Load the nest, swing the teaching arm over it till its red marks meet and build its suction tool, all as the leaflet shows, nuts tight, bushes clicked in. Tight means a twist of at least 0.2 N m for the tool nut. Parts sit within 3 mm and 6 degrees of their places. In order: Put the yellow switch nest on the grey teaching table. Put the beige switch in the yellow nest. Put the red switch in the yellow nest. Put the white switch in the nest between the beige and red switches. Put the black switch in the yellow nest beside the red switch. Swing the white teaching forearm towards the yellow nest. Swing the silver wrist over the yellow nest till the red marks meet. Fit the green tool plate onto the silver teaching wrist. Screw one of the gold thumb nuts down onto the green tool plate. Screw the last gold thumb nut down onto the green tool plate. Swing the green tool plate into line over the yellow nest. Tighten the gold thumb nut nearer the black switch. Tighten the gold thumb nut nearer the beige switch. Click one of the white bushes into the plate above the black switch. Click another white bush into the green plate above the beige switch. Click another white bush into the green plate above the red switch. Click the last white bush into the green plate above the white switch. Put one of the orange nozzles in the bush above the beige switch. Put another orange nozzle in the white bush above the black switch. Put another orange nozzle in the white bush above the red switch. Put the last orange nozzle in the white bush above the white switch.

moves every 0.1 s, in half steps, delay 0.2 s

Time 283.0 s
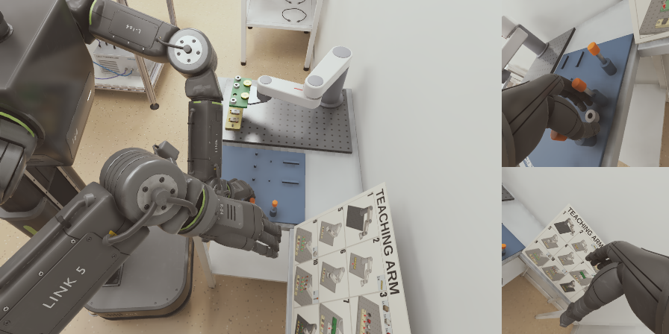C555 R497616297500600500600500506081t513490603i518589604m503590605r489590602l476588586e423585241 L497697352500600500427500431024t513479605i520442606m506442606r492467556l482467550e469608396

Lt500495500i500504500m500506500
L499500501499498499500t500496499i500502499m500502499
Lt501492497i499504498m499503498r500499498l500500498
Lt501489496i499505498m499504497r500500497
L499498501t501491497i499504499m500503498
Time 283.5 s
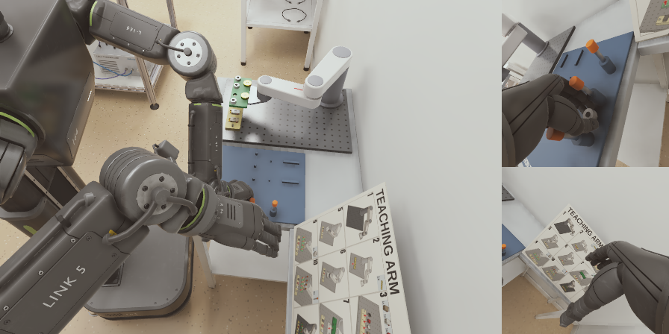C555 R497615297500600500600500506081t513490603i518589604m503590605r489590602l476588586e423585241 L497698352500600500428500430014t513474605i520449605m506448606r492467556l482467550e469610396

L497492503m500504499r500500498l501500498
R499498501 L497480503t500492498i500505499r500500498e503484500
L503474509r500500498l501500498e504474504
R499498499 L514474520500502500500e508478517
L532476539m500505498r500500498l500500498e513488540
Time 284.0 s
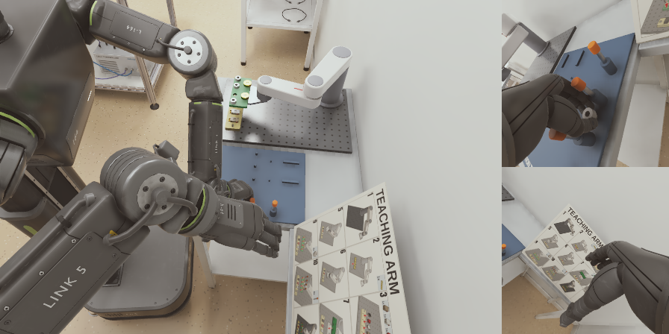C555 R497616297500600500600500506081t513490603i518589604m503590605r489590602l476588586e423585241 L497697352501600500428500430012t513473604i520449605m505447606r492466552l483467547e469609396

L548474559500504503500e517490564
L565468579e518490588
L575462599500506500500r499499498l500499499e517486597
L564456616500508500500e514466605
L535452630e507444618
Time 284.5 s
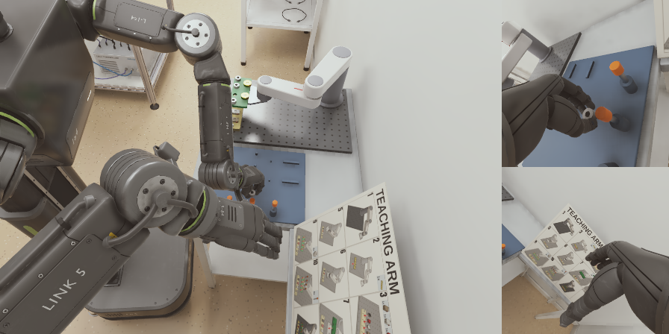C555 R497615297500600500600500506081t513490603i518589604m503590605r489590602l476588586e423585241 L505691362499600500427499432012t512473604i521450605m505448605r492467550l483467545e472605405

Re500498500 L501448637500508500500t502490497r500499499l500499499e498434626
L474448641500508500500t502489497i498505498m500506497e487422626
L457450643500508500500t502488496i498506498r500499499l500499499e476414620
L448450643500506500500r500499499e465416617
L446452643501506501500e453426619
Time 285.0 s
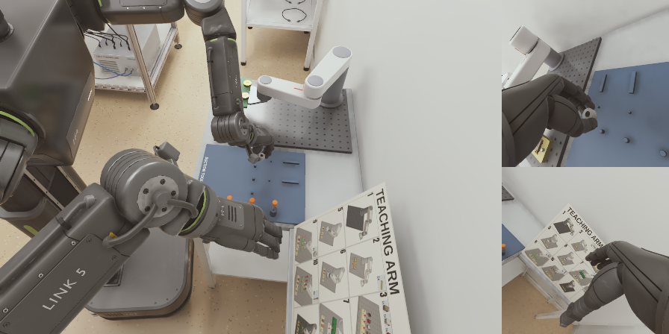C555 R497616297500600500600500506081t513490603i518589604m503590605r489590602l476588586e422585241 L510681388500600500423500436012t512473604i520450605m506448605r492465548l482465544e473595429

L444452642501506501500r500499499e437446634
L446452643501506501500e423456637
L446452643501506501500e406462639
L444454642501506501500e389478639
L446458637501506501500e366508647
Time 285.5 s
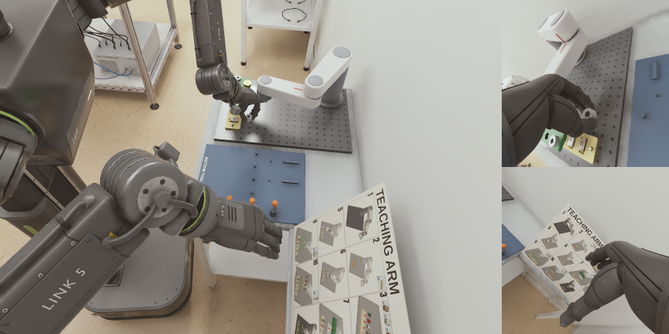C555 R497616297500600500600500506081t513490603i518589604m503590605r489590602l476588586e422585241 L501673414501600500420500440012t512473604i520450605m506448605r492464547l482465543e463581455

L452478621501506501500e368542631
L462512591e394566601
L476536562e435566559
L486544532e470554529
L494534514500500500500t502492498i499504499m499504499
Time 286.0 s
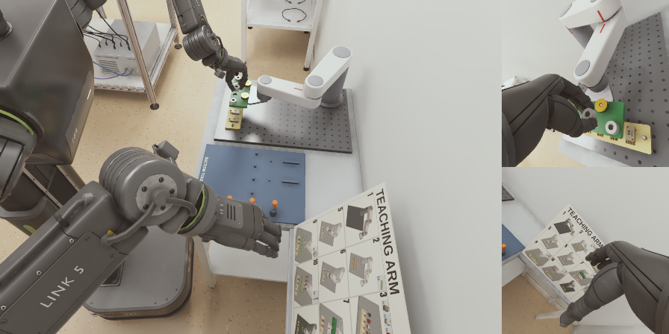C555 R497615297500600500600500506081t513490603i518589604m503590605r489590602l476588586e422585241 L490667440500600500418500443012t512473604i520450605m506448605r492464547l482465543e439583482

hold
hold
L497502500
hold
hold
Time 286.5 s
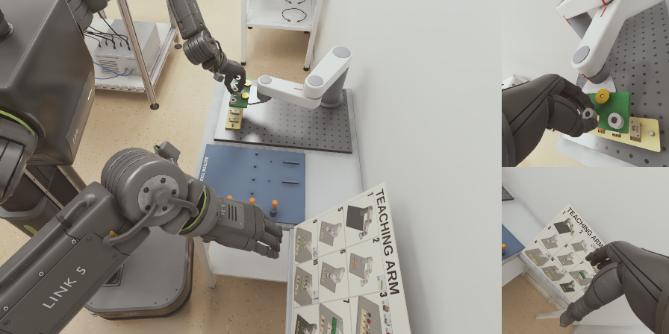C555 R497615297500600500600500506081t513490603i518589604m503590605r489590602l476588586e422585241 L490672443500600500418500443012t513473604i520449606m505448605r492464547l482465543e435590486

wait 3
R497500500
Lt500492498r500500501
R499500499
hold
hold
R497498500
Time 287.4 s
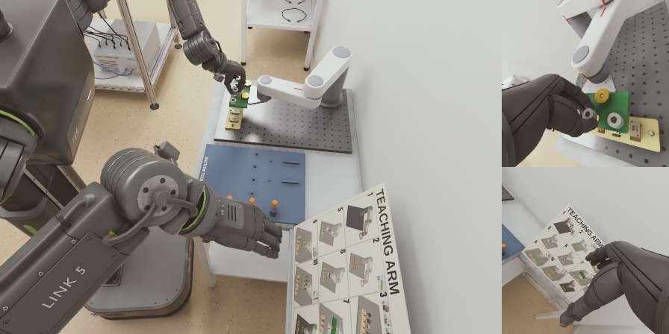C555 R497616297500600500600500506081t513490603i518589604m503590605r489590602l476588586e422585241 L490673443500600500418500443012t513473604i520449606m505448605r492464547l482465543e435590486

hold
L497502500502500496500
L497506500502500490500e497518503
L496508498
L496508501e491526505
L496508501e494516506
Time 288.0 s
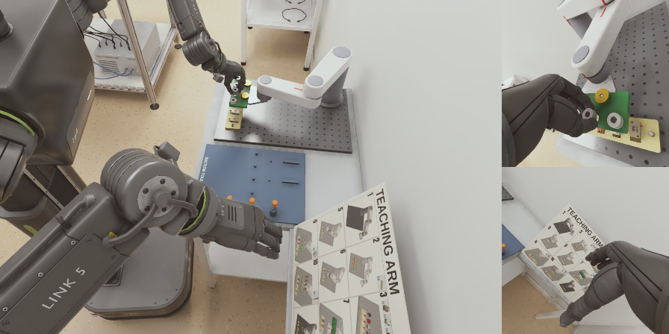C555 R497616297500600500600500506081t513490603i518589604m503590605r489590602l476588586e422585241 L490673443502600500418502443012t512473604i520449606m505448605r492464548l482465543e435591486

L497508500
L500506500
hold
L497502500
hold
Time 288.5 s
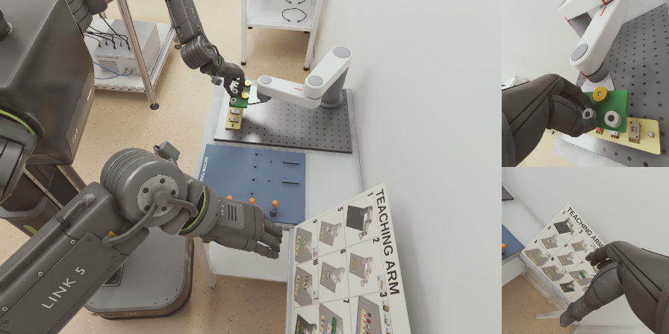C555 R497615297500600500600500506081t513490603i518589604m503590605r489590602l476588586e422585241 L490675443504600500418504443012t512473604i520449606m505448605r492464548l482465543e434594486

hold
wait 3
L499500501t500496499i500503499m500502499
L500500500500500506500t500501500i500501500m500501500
L500496500500500508500i500499500m500499500
L500492500t500502500i500498500m500498500
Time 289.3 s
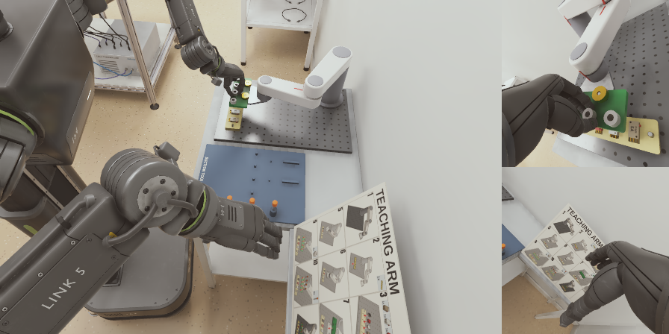C555 R497616297500600500600500506081t513490603i518589604m503590605r489590602l476588586e422585241 L490675443504600500418503443012t512473604i520449606m505448606r492464548l482465543e434595486

L500486503t500502500i500497500m500497500
L500484503t500498500i500501500m500502500r500502504l500502504
L500486503t500495500i500506500m500506500r500502508l501503507
L499490501
L499492501t500495500i500507499m500506499
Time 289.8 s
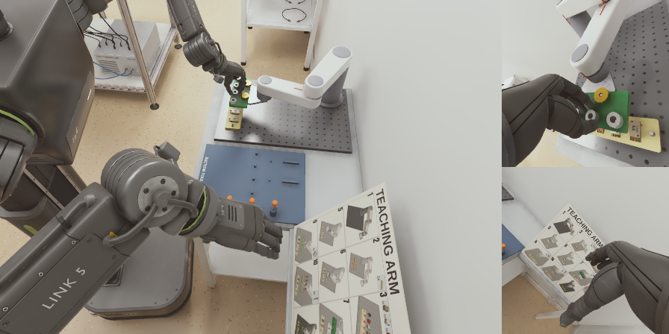C555 R497616297500600500600500506081t513490603i518589604m503590605r489590602l476588586e422585241 L490673443500600500418500443015t512475604i520447606m505446606r492465550l482466545e434593486

L499492501t500495500i500507499m500506499
Lt500495500m500502500
Lt500495500m500500499
Lt500495500m500502499
Lt502486494i498507497m500509496r500500499l500499499
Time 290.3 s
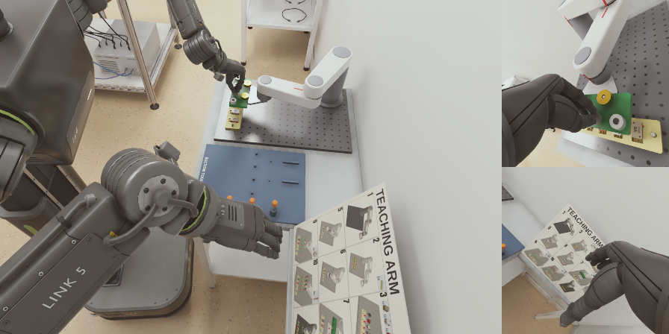C555 R497616297500600500600500506081t513490603i518589604m503590605r489590602l476588586e422585241 L490672444500600500418500443000t512468605i520457605m505453606r492466555l482468550e433593487

Lt504474486i496513494m499515493r500500497l500500498
L497502500t505469480i495517492m499517491
L497506500t504476486i496514493m498512493l501500498
L497510500t502486492i498509496m498507496r500500498l501499498
L500512500t501495497i500504499m499502499r500500498
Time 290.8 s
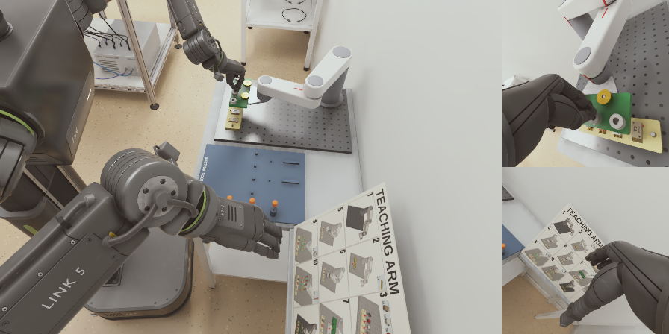C555 R497616297500600500600500506081t513490603i518589604m503590605r489590602l476588586e422585241 L490672443500600500418500443000t512459602i519460605m505459604r492466553l482468548e433593487

L500514500t500503500i501499500m500498501r500500498l500500498
L497518500i501498501r500500498l500500498
L497522500m500498502
L499526501t500498499m500499501r500499499l500499499
L499530501t502485494i498504498m500505498l500499500
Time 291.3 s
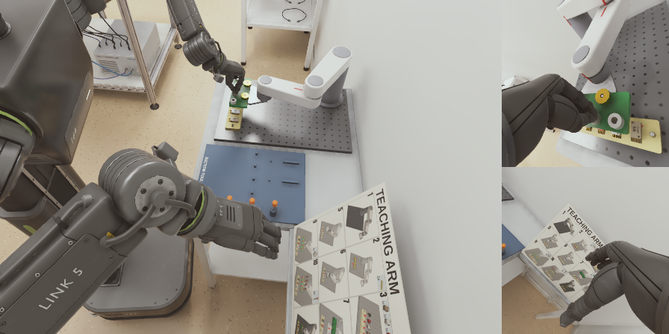C555 R497615296500600500600500506081t513490603i518589604m503590605r489590602l476588586e422585241 L490673443501600500418501443000t512463602i520461604m504459603r492466550l482467545e434593486

L499500501t505474486i497509495m499510494
L497500503t505471483i496511494m499512493r499499499l500499499
Lt505474484
L496502504500500500500i497513493r500499498
Lt505474484r500499498l500500499
